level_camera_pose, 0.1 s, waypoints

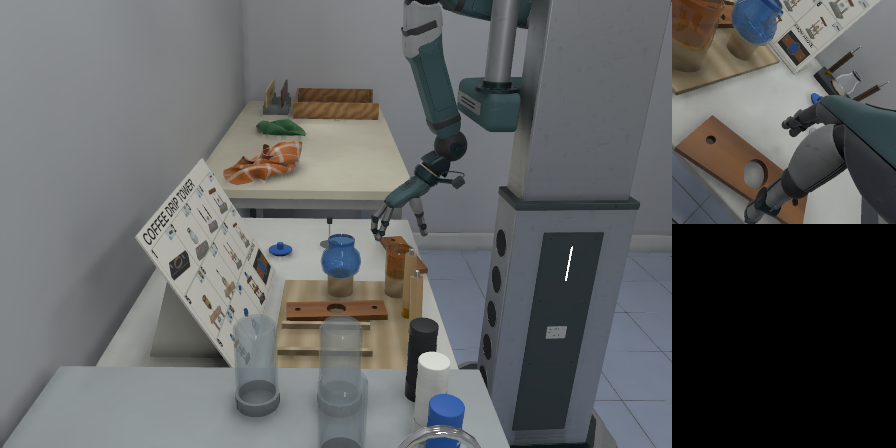R 162 537 1284, 0 100 0, -98 0 -20, 96, tips 15 -12 123, 23 102 125, 6 101 126. Base. Camera 600, 1 37 93, 100 -2 0
R541634571500600500402500480096t500500500i500500500m500500500 B500500500

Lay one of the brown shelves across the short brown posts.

R541634571500600500402500481096t500501500i500503499m500506500 B501500500
